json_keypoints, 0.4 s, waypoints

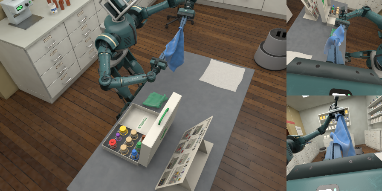R 462 -101 298, 2 96 28, 100 -2 1, 2. L 505 79 405, 1 -78 -63, -100 1 -2, 2. Base. Camera 1055 -1300 1343, -38 56 -74, 87 49 -8
{"right": {"points": [459.2, -216.3, 263.5, 450.7, -101.0, 297.5, 472.7, -101.5, 297.7]}, "left": {"points": [503.6, 173.1, 480.0, 493.5, 79.5, 404.8, 515.8, 79.4, 405.2]}, "base": [0.0, 0.0, 0.000]}

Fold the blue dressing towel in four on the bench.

{"right": {"points": [500.8, -242.8, 300.9, 492.6, -122.5, 303.9, 516.8, -123.4, 306.5]}, "left": {"points": [521.1, 167.8, 460.3, 520.6, 86.5, 371.4, 542.5, 86.6, 373.9]}, "base": [0.0, -0.2, 0.000]}
